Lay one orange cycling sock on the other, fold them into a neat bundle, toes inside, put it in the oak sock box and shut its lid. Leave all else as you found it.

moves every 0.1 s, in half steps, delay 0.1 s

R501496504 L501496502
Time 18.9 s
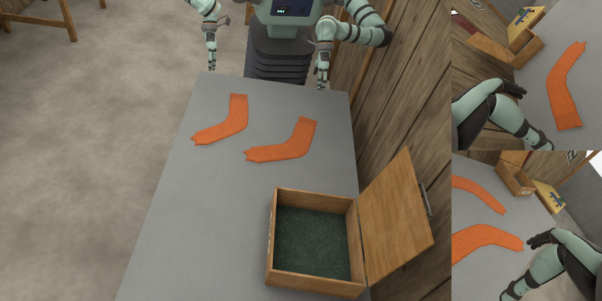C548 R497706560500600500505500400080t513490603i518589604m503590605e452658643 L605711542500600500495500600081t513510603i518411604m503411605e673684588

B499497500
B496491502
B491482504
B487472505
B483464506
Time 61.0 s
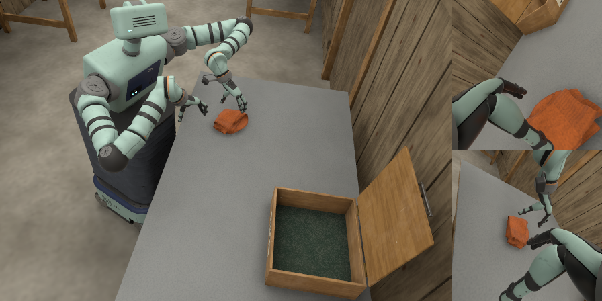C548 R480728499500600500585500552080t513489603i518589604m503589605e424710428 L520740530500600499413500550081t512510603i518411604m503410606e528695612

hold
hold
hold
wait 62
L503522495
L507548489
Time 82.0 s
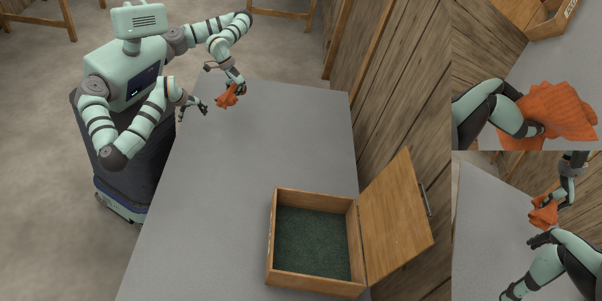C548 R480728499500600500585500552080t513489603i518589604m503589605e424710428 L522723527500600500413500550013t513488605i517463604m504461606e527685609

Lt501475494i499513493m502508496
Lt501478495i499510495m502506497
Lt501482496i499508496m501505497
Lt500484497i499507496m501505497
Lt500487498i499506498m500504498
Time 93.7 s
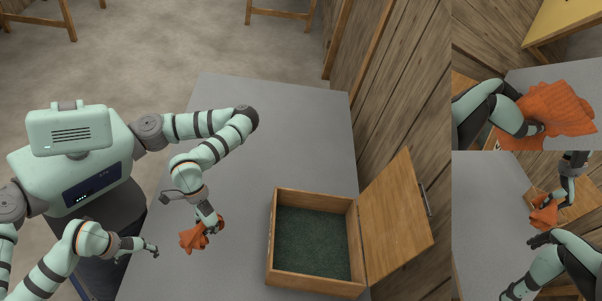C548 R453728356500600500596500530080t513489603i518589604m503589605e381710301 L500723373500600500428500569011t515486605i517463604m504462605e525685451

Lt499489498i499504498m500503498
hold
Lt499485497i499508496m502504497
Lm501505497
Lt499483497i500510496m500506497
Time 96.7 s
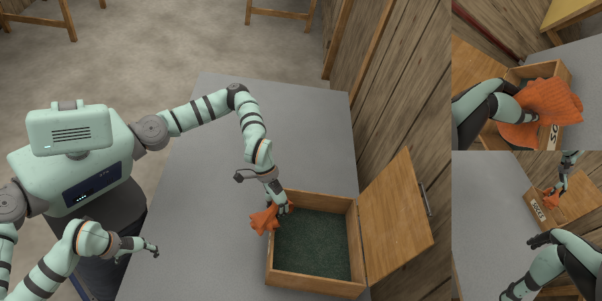C548 R453728356500600500596500530080t513489603i518589604m503589605e381710301 L548723393499600500428499569011t514468606i518444606m503444606e519688482

L590504504i500511497
L574514492t500480493
L555528479
L539548466i499511497
L526562463t500481493i499510497m500507497
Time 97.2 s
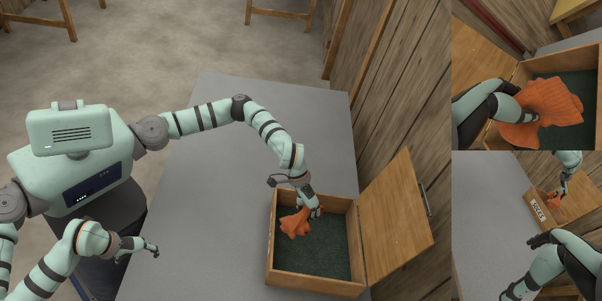C548 R453728356500600500596500530080t513489603i518589604m503589605e381710301 L572727393499600500428499569012t514469606i518444606m503444606e523694475

L513566472
L504568483
L502566490e503524488
L499558496t500480493i500511497
L499544498t501479492m501508497
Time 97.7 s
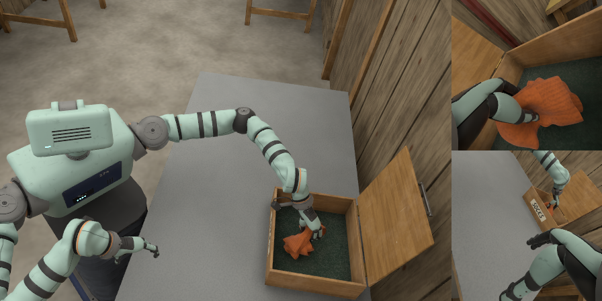C548 R453728356500600500596500530080t513489603i518589604m503589605e381710301 L577748386500600500428500569012t514468606i517444606m503444606e526702469

L496536499
L496532499
L496524499
Li500512496
hold
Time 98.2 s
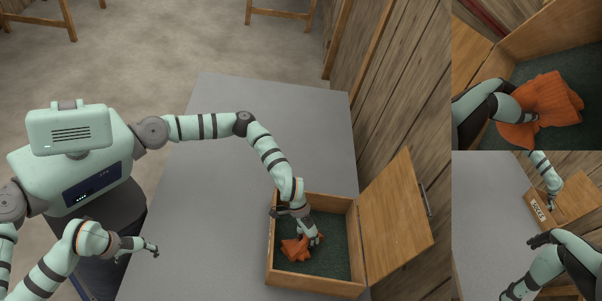C548 R453728356500600500596500530080t513489603i518589604m503589605e381710301 L577756386500600500428500569011t514468606i518444606m503444606e526706468

hold
L498504501t501478492i499513496m500509497
L498504501t501477491i499514496m500510497
hold
hold
hold
Lt501479492i500513496m501509497
hold
Lt501480492
hold
Lt501479492
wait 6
Lt500484494i500509498m500506498
L498502501t499507501i500493502m500490501
Lt499534500i500477501m500478501
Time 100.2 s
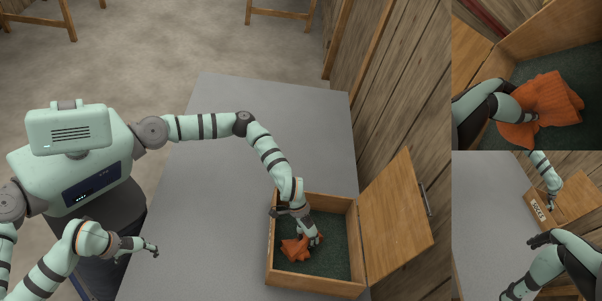C548 R453728356500600500596500530080t513489603i518589604m503589605e381710301 L577756386500600500428500569012t514467606i518443606m504443606e526706468

L498500501t499542498i500472499m500473500
Lt500543494i500472495m500477498
L498492501t500524494i500485496m500485497
L496490501t500508497i500495498m500493498
L496486501t499500500
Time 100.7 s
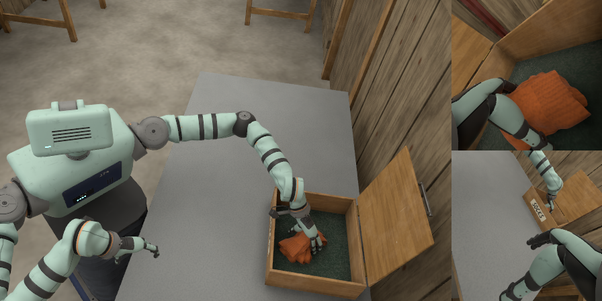C548 R453728356500600500596500530080t513489603i518589604m503589605e381710301 L577757386500600500428500569081t513511603i518412605m503413606e526706468

L498460500t500498501
L498432500
L496414499
L496408501
L503406511496496501500
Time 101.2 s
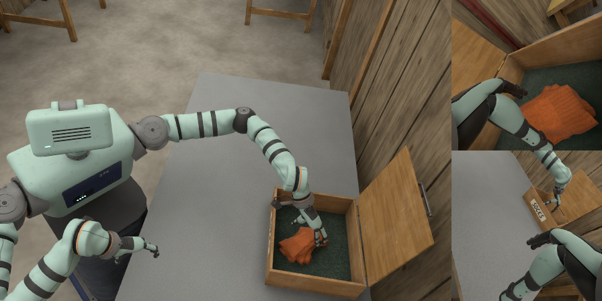C548 R453728356500600500596500530080t513489603i518589604m503589605e381710301 L577744386500600500428500569081t513511603i518414605m503411605e526701468

L513406522490492500500
L530418547479482501500
L548430572469472501500
L561442585463466501500
L566448584458462502500
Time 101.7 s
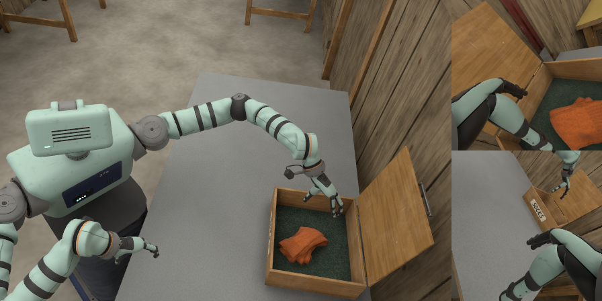C548 R453728356500600500596500530080t513489603i518589604m503589605e381710301 L586719398501598481417512555081t513511603i518414605m503411605e523694476

L568456575458460502500
L569462564458462502500
L572466557457460500500
L573472553455458499500
L574478549454458501500
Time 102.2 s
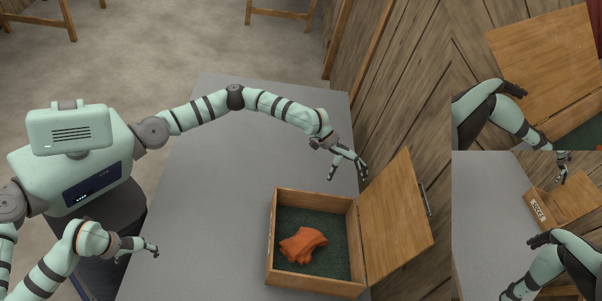C548 R453728356500600500596500530080t513489603i518589604m503589605e381710301 L605709415512585448404523517081t513511603i518414605m503411605e518691485

L573482545454458501500e511514480
L566488535459460500500
L553492526465468500500
L528494513480482499500
L505496503
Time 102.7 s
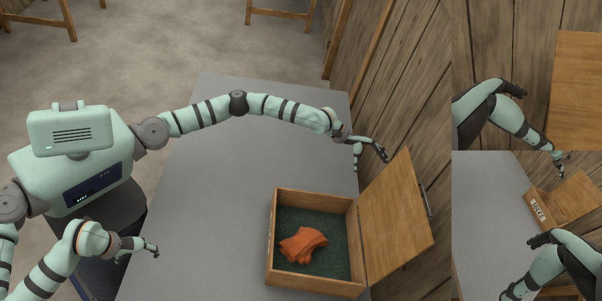C548 R453728356500600500596500530080t513489603i518589604m503589605e381710301 L626704426535557426406519471081t513511603i518414605m503410605e521694482

L496496499500498500500
hold
hold
hold
hold
hold
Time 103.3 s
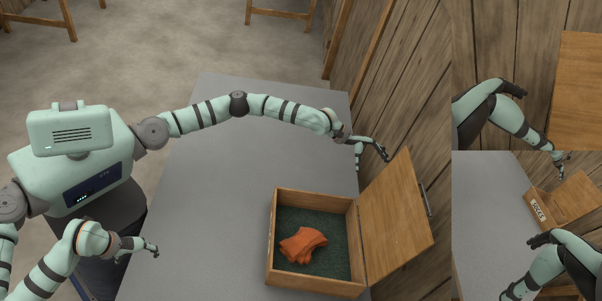C548 R453728356500600500596500530080t513489603i518589604m503589605e381710301 L626704426536557426407519469081t513511603i518414605m503410605e521695481

L494496499
hold
hold
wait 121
L502500484t500497501i500501500m500503500
L508506467500500502500t500492501i500506500m500509500
